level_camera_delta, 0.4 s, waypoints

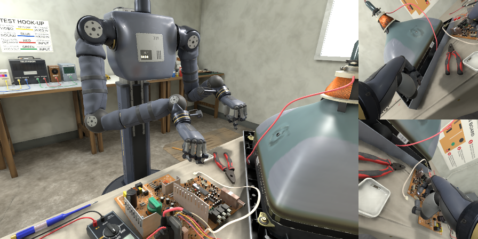R 53 364 585, -8 94 -33, 61 -21 -77, 10, tips 17 29 106, 18 66 107, 6 44 74, -10 40 66, -21 39 60. L 240 306 784, 18 95 -26, -48 32 82, 0, tips 21 -44 80, 18 -47 124, 6 -44 75, -10 -40 66, -22 -39 60. Base. Camera 1108, 1 34 94, 100 -2 0

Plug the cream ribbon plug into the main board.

R502508500496501506499t500499500i500500500m500500499r500500499l501500499 L500500500500500500501t500500500i500500500m500501500r500500500l500500500 B500500500
